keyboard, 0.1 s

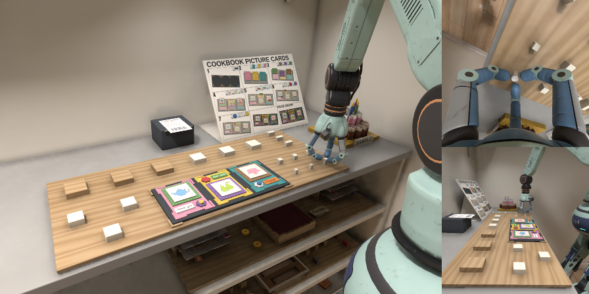R 329 431 809, 0 100 0, -50 0 86, 20, tips 0 -18 133, 15 9 133, -15 9 133. Base. Camera 460, 1 44 90, 100 -2 0

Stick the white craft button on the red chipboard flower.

> x10
